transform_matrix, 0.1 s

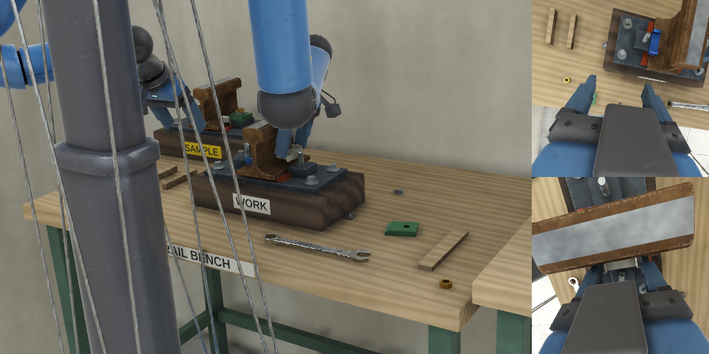R 407 0 144, 0 33 -95, 100 -1 0, 65. L 259 176 220, 52 1 -85, 2 -100 0, 80. Base. Camera -892 -899 631, 75 57 -33, 58 -81 -8
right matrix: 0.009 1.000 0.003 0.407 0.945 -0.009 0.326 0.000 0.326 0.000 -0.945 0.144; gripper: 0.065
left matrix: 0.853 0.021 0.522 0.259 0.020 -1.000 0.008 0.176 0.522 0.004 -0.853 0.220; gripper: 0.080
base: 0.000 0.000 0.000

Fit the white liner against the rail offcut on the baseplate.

right matrix: 0.009 1.000 0.003 0.404 0.946 -0.010 0.325 -0.001 0.325 0.000 -0.946 0.138; gripper: 0.056
